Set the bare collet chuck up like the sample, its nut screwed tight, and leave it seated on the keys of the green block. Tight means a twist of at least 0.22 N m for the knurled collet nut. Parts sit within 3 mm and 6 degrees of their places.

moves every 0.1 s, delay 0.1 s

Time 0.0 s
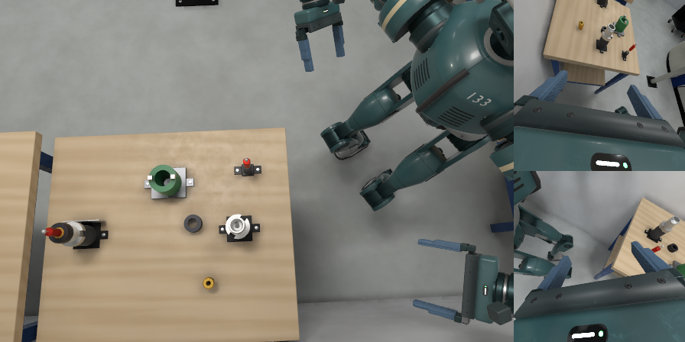C577 R543693363525561425427461444110e547712454 L578680240423561521511481598110e672702229

hold
R500497500 L500497500
R500490500e500490500 L500490500e500491500
R500482500e500482500 L500482500e500482500
R500476500e500476500 L500475500e499476500
R500475500e499474501 L500474500e498476499
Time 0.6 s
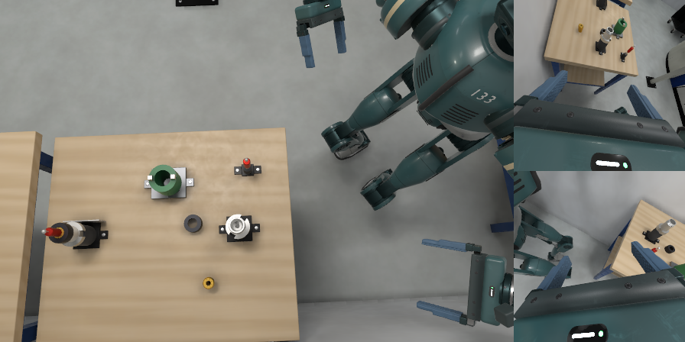C577 R543687363525561425427461444110e547708454 L578675240423561521511481598110e671698229

R500475500e499475501 L500476500e499476499
R500481500e501482499 L500482500e502480501
R500490500e502490498 L500490500e503487502
hold
hold
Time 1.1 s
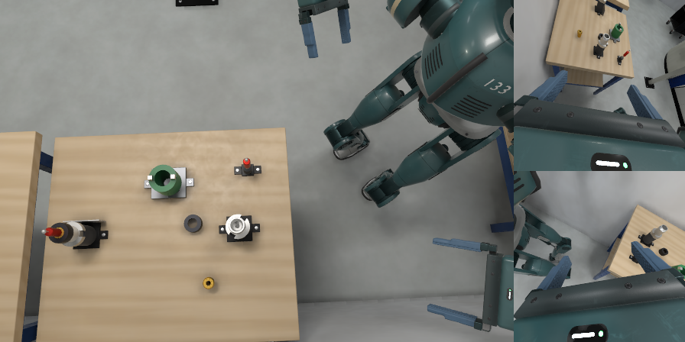C577 R543678363525561425427461444110e547698454 L578666240423561521511481598110e672687229

hold
R500499500
hold
B505498501
B516493504
B531487508
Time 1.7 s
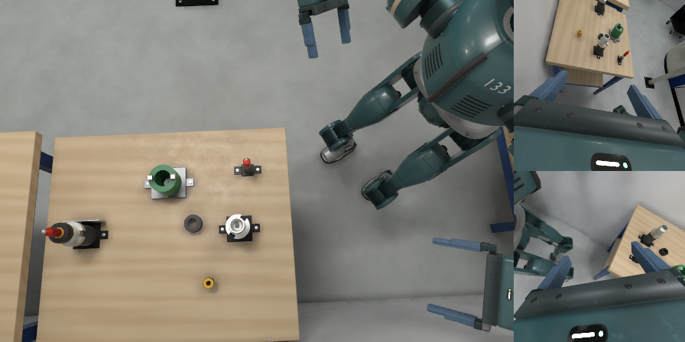C577 R543678362525561425427461444110e547698454 L578666240423561521511481598110e671687229

B544482512
B552479514
B555478515
B553479514
B546482512
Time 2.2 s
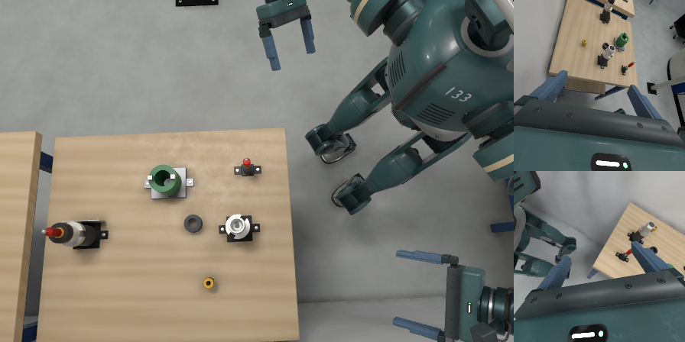C577 R519678354528561426429461441110e519698446 L559666233423561517507481598110e653687226

B534486509
B519492506
hold
hold
hold
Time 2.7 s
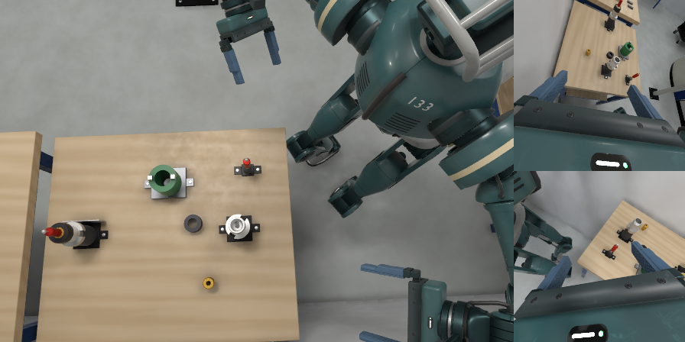C577 R502678348531561427431461439110e500698439 L546666228422561515504481598110e640687224

hold
hold
hold
hold
R499503494500501499500 L495505500
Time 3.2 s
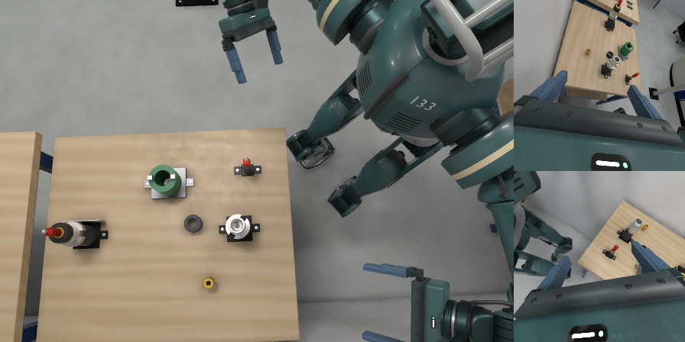C577 R503678348530561427431461439110e501698440 L547666228422561515504481598110e641687224

R497506487501502498494 L489511500499500500493
R494511475502505497500 L478521500498501500500
R491516465502507495493e487485493 L470529499498501501490
R490520456502508494500e480500477 L463535499498501501500
R489522451502509493494e477514463 L460538499497500501494
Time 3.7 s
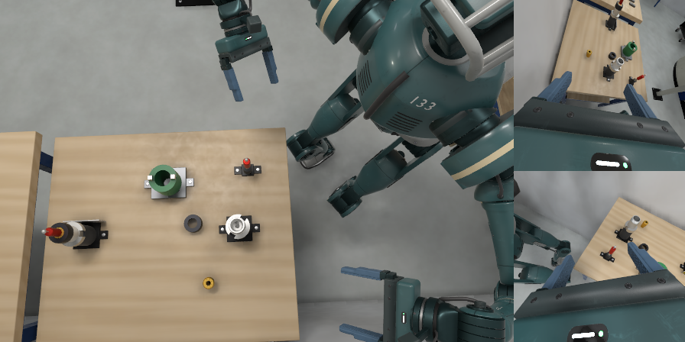C577 R500683337529561427425467443098e498693439 L537675228422561515505483598095e637691224

R489522449503510493500e478520456 L458539499496500501500
R489522450503510493494 L459539499496501501493
R489522450503510494500 L459539499497501501500
R489523450503510493495 L459539499497501501494
R489523450502510493500 L459539499497500501500
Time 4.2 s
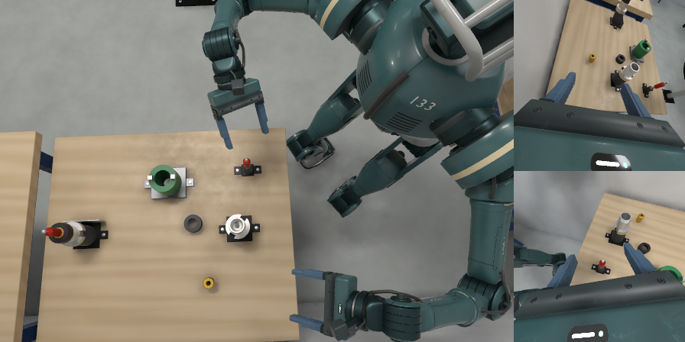C577 R494695311524562426413480455082e487701417 L515696228421561513507489599078e623702226

R489523450502510493494 L459539499497500501493
R489523450503510493500 L459540499497500501500
R489522450503510494495 L459540499496501501494
R490521454502509494500 L459539499496501501500
R491519459502508494500 L459538499497500501494
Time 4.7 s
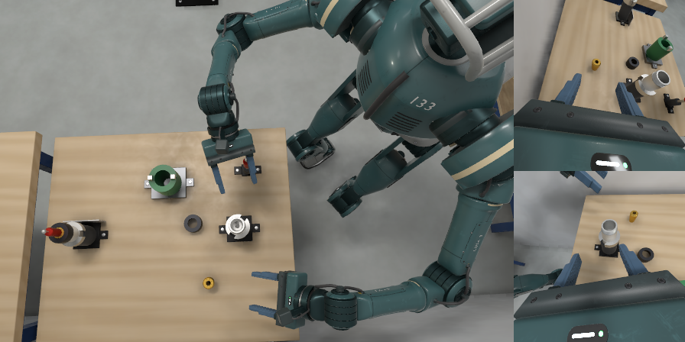C577 R488706285519563425405494470070e485707394 L494716229421560511509495599063e608711231

R493514469502507496500 L461537499497500501500
R496509480501505498500 L465533498497500501500
R498504491 L475525498498500501500
L484515499498500501500
L493506499
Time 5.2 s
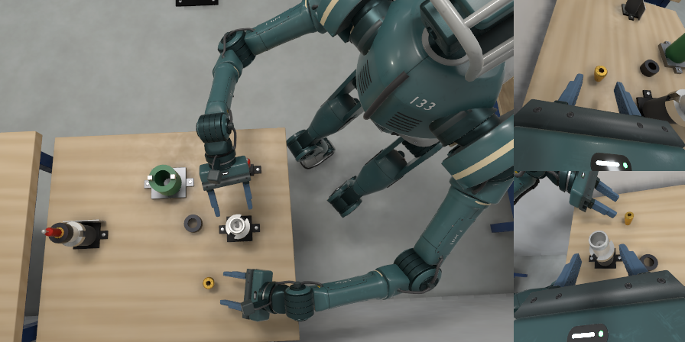C577 R485712274517564425402500478070e486709382 L476733229420560509511499599057e594714238

L498502499
hold
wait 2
R501502496500500500496
R502506492500500500492
R503510487
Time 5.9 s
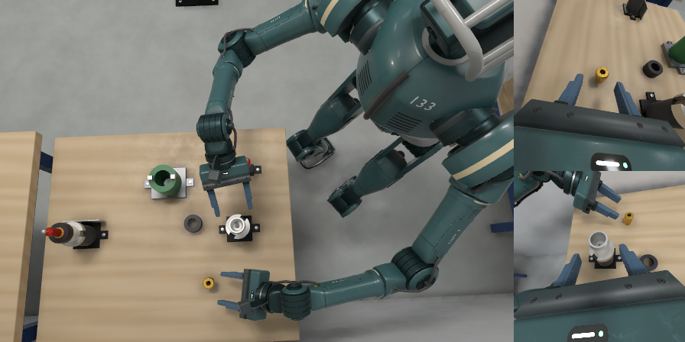C577 R485712273517563425402500478070e486709382 L475733228420559508510500599057e592715239

R503513484500500500495
R504514482
R504513482
R503511485
R502507489500500500500
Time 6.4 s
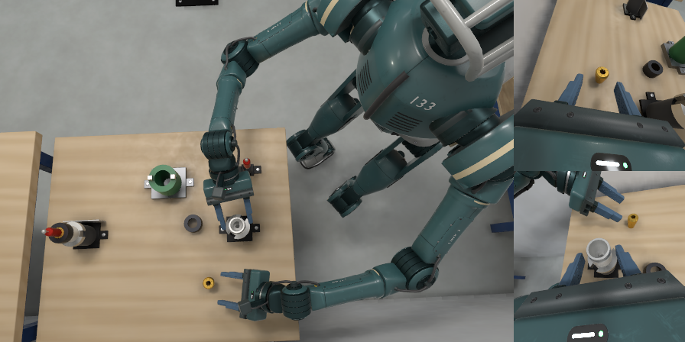C577 R487718265517564425402500478057e488711376 L475733228420559508510500599057e592715239

R501504495
hold
hold
R500500500500500500460
R500500500500500499460
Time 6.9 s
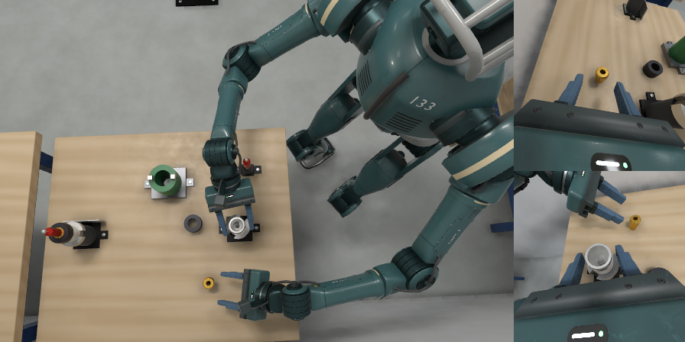C577 R487720262517563425402500478056e489712373 L475733228420559508510500599057e592715239

R500500500500500499460
R500500500500500500460
R501501500500500500490
R501501500500499500490
R500501500500499500490
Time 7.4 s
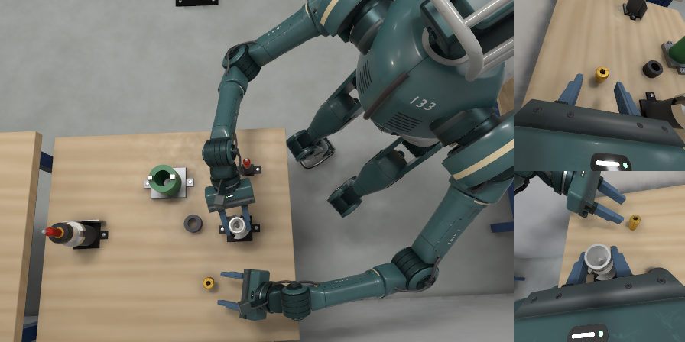C577 R487720262517563424402500478041e489712373 L475733228420559508510500599057e592715239

hold
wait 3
R500494500
R500485500
R500470500
R500455500499502500500
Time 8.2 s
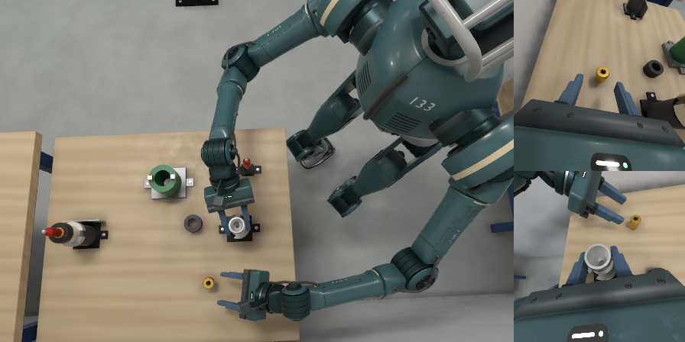C577 R487718262518564426403501477041e489711373 L475734228420559508510500599057e592715239

R496451502499507500500
R491457504499512500500e494487496
R484466508498515501500e495491501
R479475511499516501500e494492506
R470483517499517500500
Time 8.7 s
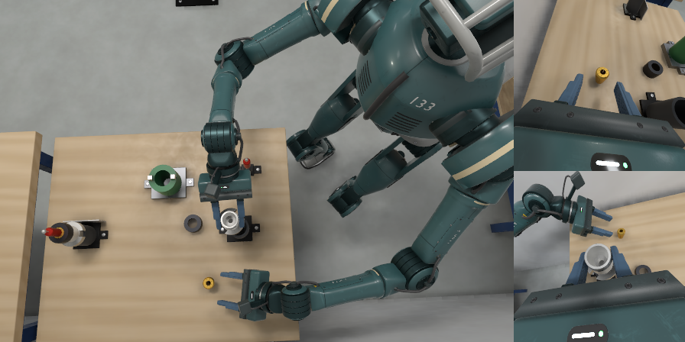C577 R483699264504564423400500495041e485703370 L475734228420559508510500599057e592714239

R463489523499518500500
R458493527499519501500
R457494528500519501500
R456494528500519500500
R456496529500520500500
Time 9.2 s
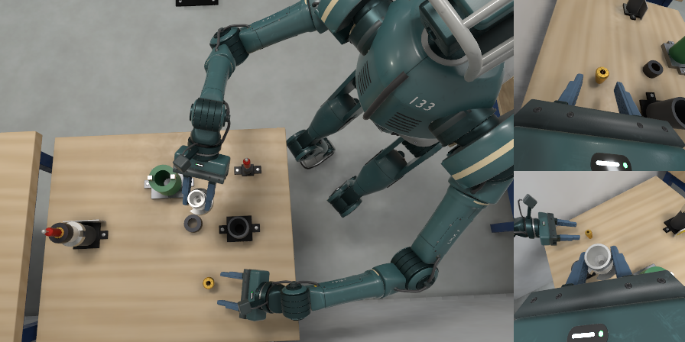C577 R463695277479564426404500527041e482701379 L475734228420559508510500599057e592715239

R456497530499520500500
R457498530500520501500
R458498529500519501500
R462498526500517501500
R471498521499514501500
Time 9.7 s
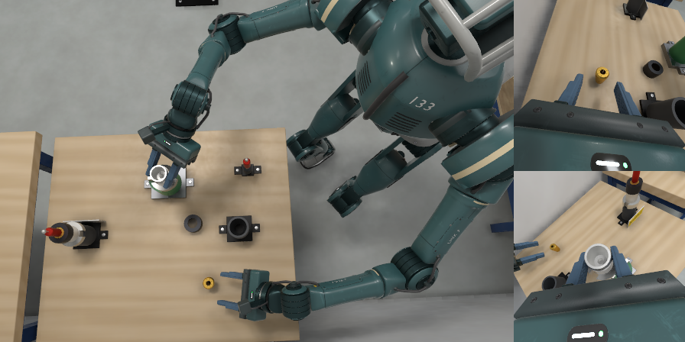C577 R440696291455564438419500559041e481700387 L475734228420559508510500599057e592715239

R482497514499509500500
R492497507500504500500
hold
hold
hold
hold
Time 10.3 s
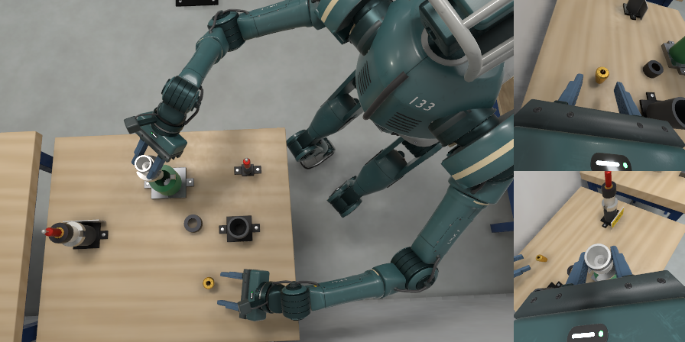C577 R432696296448564444426500568041e480699389 L475734228420559508510500599057e592715239

hold
hold
R503496501
hold
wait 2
R502501500499500501500 L495502502500500500495
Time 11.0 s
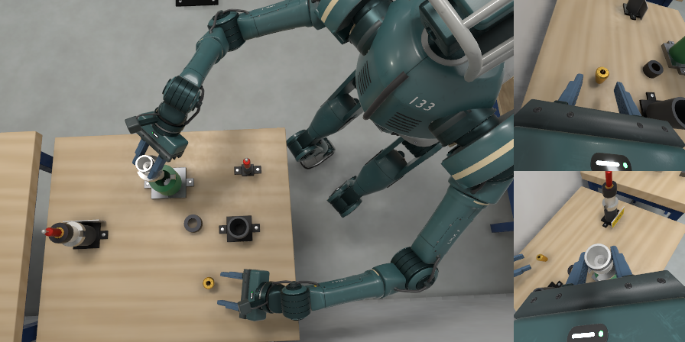C577 R433696296448564443426500568041e480699389 L475734228420559508510500599057e592715239

R502508500 L489506504500500500489
R502518500 L482510506
R501525500 L479513506500500500496
R502528500 L480512505
R501526501 L486509502500499500460
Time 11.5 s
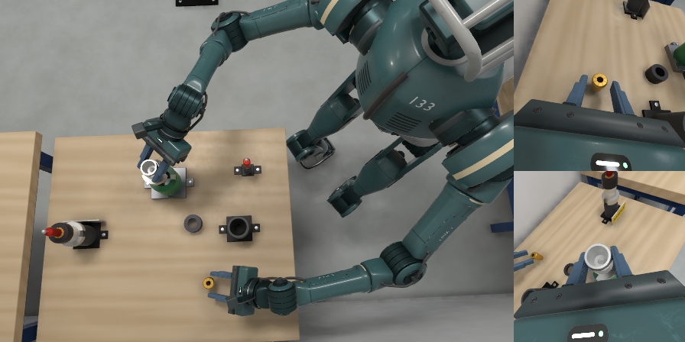C577 R433706296448563443426500568041e482703391 L467738231420559509511500599042e586714242

R502520501 L493504501500499500460
R502513501 L498501501500500500466
R502508501 L501500500
R501507501
R501507501
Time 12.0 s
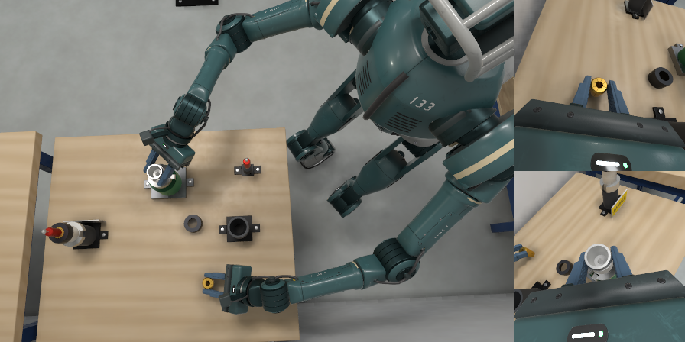C577 R433716296448564443426500568041e485707393 L464740231420559508510500599030e582713244

R501504501
R502502501
hold
hold
hold
R500499500500500500522
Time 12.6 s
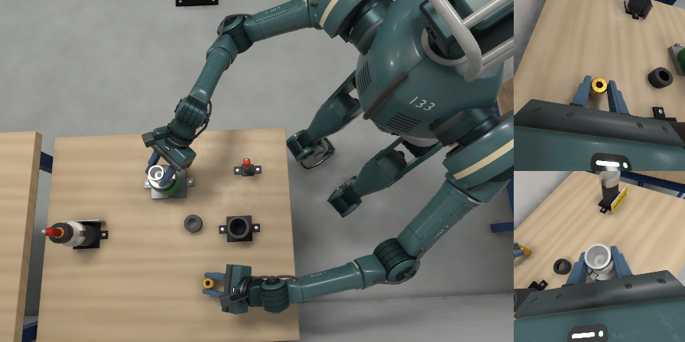C577 R433718296448563443426500568041e485709394 L464740231420559508510500599030e582713244

hold
hold
hold
hold
hold
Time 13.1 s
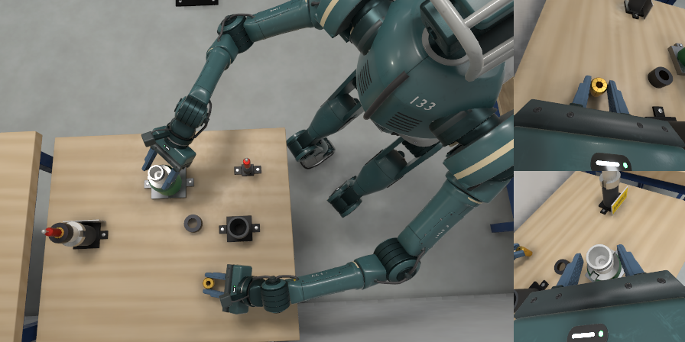C577 R433718296448563443426500568063e485708394 L464740231420560508510500599030e582713244

hold
hold
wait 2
R502498502500499500500
R505494506
R511486512500498500500
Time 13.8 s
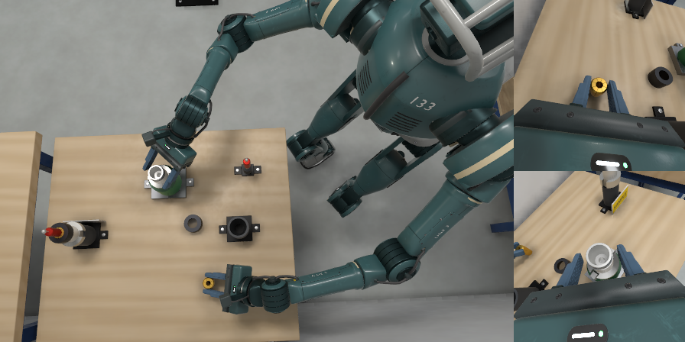C577 R434718296448563442426500567063e485708394 L464740231420560508510500599030e582713244

R518477519501496500500
R521468522501494500500 L500497500
R520463520501494499500 L500491501
R516457514501494499497 L498482503500501501500
R512452507501494499500 L496475508500502501500
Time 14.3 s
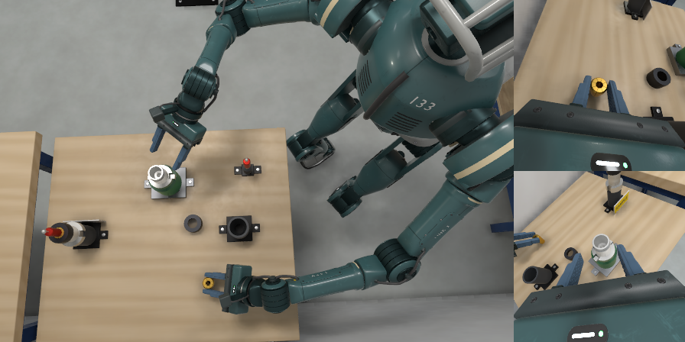C577 R443703306453564439421500561063e484704404 L464738231420560508510500599030e582713244

R510447503501493499496 L492472516500503500500
R510445502501492499500 L487471526500504500500
R512450502501492499500 L484472534500504500500e483493508
R516459502501492499500 L482470539500504500500
R519473503501491499496 L481469542500504500500
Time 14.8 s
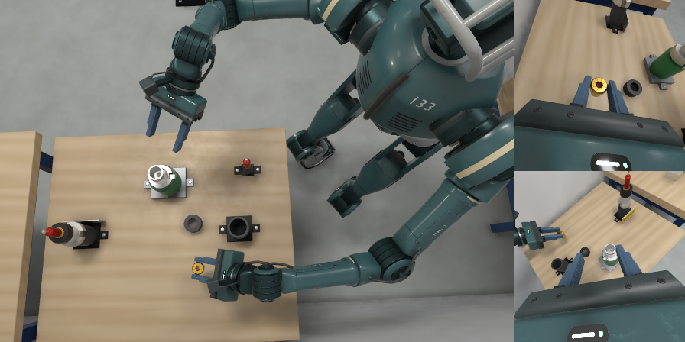C577 R449677308462566435413499550059e479692400 L459724243421560513516500599030e577709244

R521486504501492499500 L480468543500504501500
R524499505501492500500 L480469543500504501500
R529512506501492500500e505512510 L479471544501504500500
R533526507501491499496 L479474545500504500500
R535537508501492499500 L478478547500504500500
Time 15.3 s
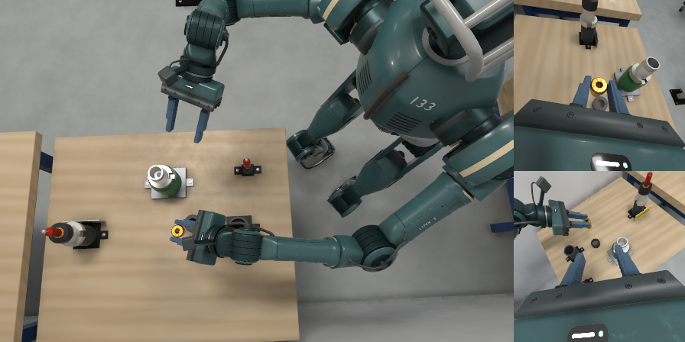C577 R462675310472567431407499536051e478690401 L449708266422559519523500597030e564702251

R536544508501492499500 L478482548500505500500
R535546508501493499500 L478486549500505500500
R534546508501493499497 L478490548500504501500
R533546508501493500500 L479495545500503501500
R532545507501493500500 L483499536500503500500e485489529
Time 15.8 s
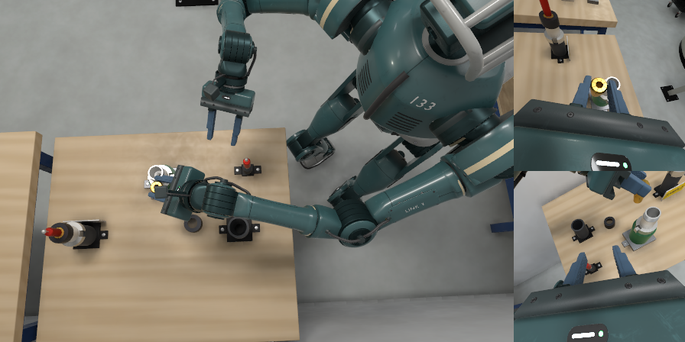C577 R480698314482569430403499524048e486701415 L437701291423559525531500595030e552692265

R531543507501493499500 L489500525
R525534505501495499500 L494500513
R518524504501496500500 L498499505
R510513502
R504506501
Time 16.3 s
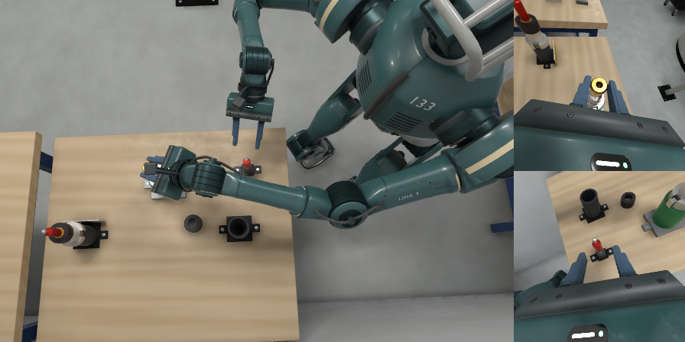C577 R493716317489570429401499514048e494706425 L433701300424560526533500594030e547688274

hold
hold
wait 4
R499500500
hold
R499500500
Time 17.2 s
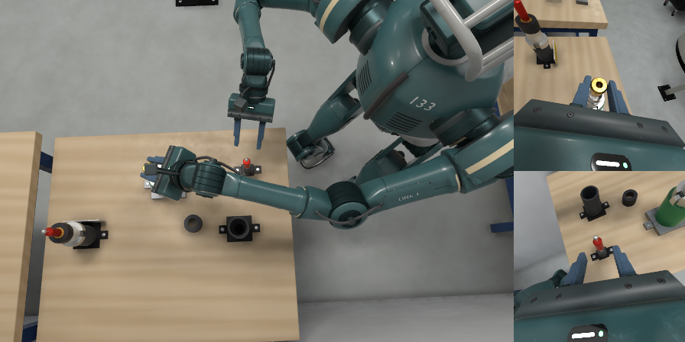C577 R493717317489570429401499514048e495707425 L433701300424560526533500594030e547688274

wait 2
R500504496500500500496 L501503501500501501500
R500508492500500500492 L501508501
R499513487 L501513500
R498516485500500500495 L500514500
R499518483 L500514500
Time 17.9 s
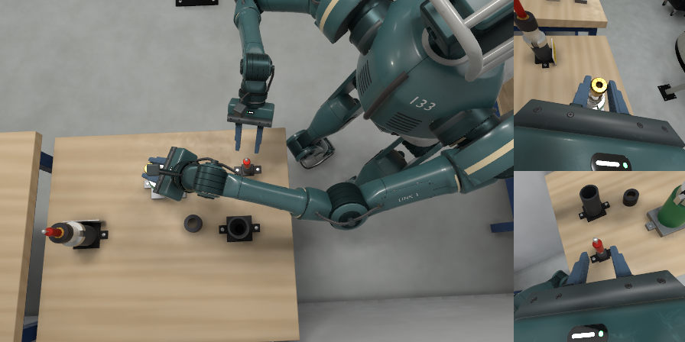C577 R493720314489570429401499514040e495710422 L433704301424559527534500594030e548690274

R499518483 L500513500
R499515486 L501510500
R500511490 L501507500
R500505495
R500502498500500499497
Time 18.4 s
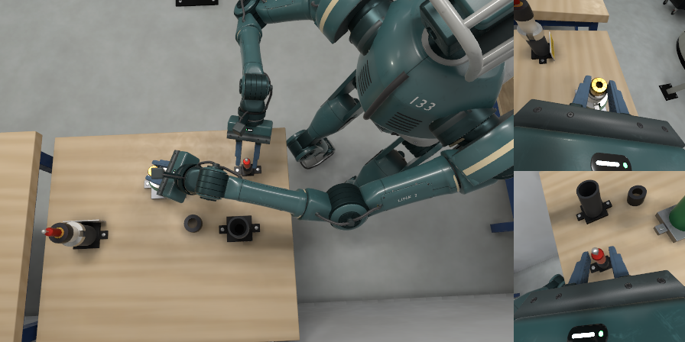C577 R492728306489570429401500514035e496716416 L434710301424559527534500594030e548693274

R500500500500500500497
R500500500500500500469
L500500500
hold
hold
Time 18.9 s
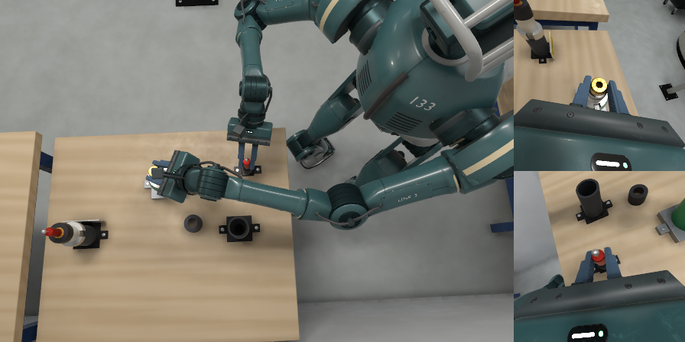C577 R492729306490570429401500514020e496716415 L434710301424559527534500594030e548693274

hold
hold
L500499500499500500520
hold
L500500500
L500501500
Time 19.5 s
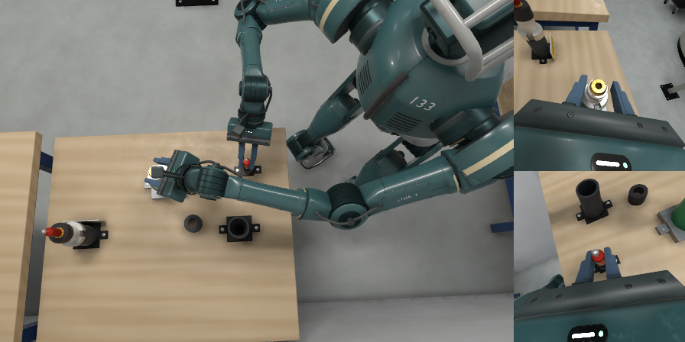C577 R492729306490570429401500514019e496716415 L433710301424559527534501594048e548693274

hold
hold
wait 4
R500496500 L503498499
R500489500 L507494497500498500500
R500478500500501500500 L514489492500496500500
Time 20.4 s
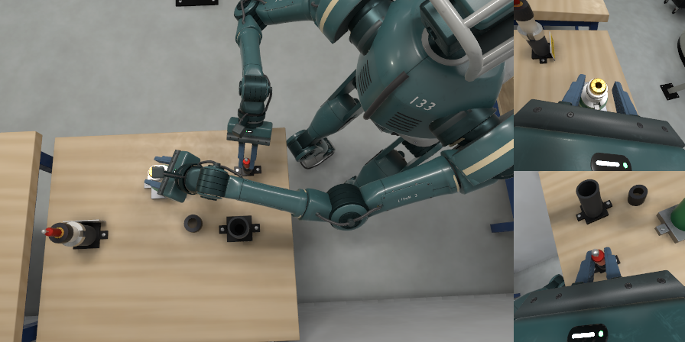C577 R492728306490570429401500514019e496716415 L434710300424559526533501594050e549693274

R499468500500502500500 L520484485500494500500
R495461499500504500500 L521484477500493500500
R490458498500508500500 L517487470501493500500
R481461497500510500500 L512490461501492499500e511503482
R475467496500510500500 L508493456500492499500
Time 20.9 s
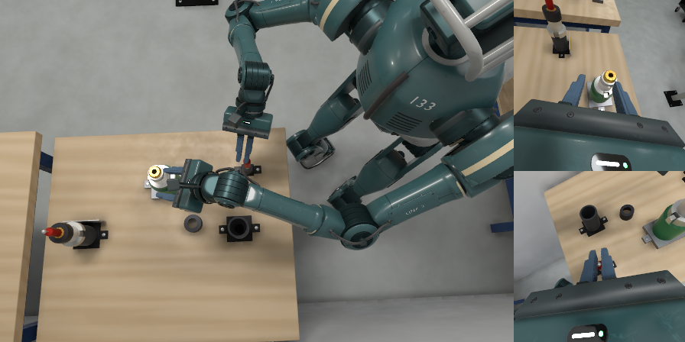C577 R489710306484570430403500522004e490712408 L443703289421559518522501597050e554697263

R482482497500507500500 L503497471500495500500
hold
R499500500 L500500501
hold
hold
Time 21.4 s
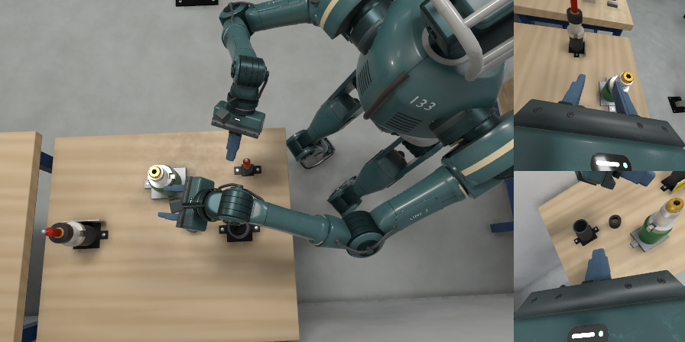C577 R483703305478570432405500530000e486708403 L444701280420559513516500599050e557698259

R504500505500499500510 L500500500
R509500510500497500516
R513500516500496500500
R515502519500496500520
R515508518500495500500
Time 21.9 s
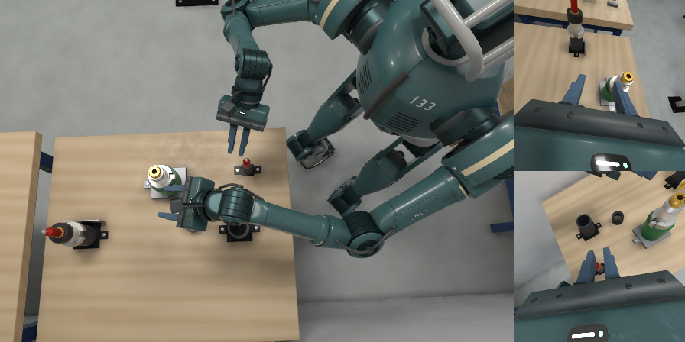C577 R487703309481570431404500527021e487708407 L444701280420559513516500599050e557698259

R513515515500494500517
R510525512500493500500
R509532510500493500508
R506529506
R503520503500498500500
